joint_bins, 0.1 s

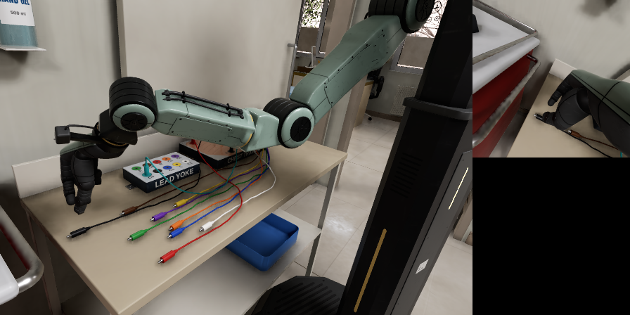R joints -88 42 63 -32 -83 74, 198 740 83, -6 20 -98, 96 28 0, 8, tips 19 37 149, 21 75 150, 8 53 89, -13 49 80. Torso joints 608. Base. Camera -378 748 424, 76 -51 -40, -52 -85 9

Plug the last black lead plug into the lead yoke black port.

127 128 124 127 131 129 16 128 128 128 128 128 128 128 128 128 128 128 128 128 128 128 128
